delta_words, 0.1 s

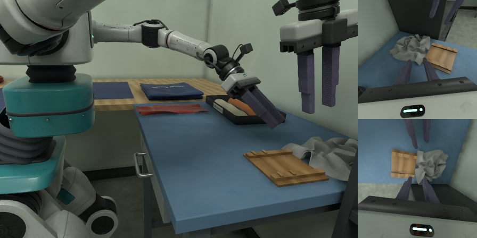R 289 110 466, 25 97 7, 93 -26 25, 38. L 268 195 602, 60 61 -52, -65 0 -76, 40. Base. Camera 1087, 1 31 95, 100 -3 0

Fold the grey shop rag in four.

R right 0 L right 5 down 3 near 2 tipaway 0 close 4 B500500500
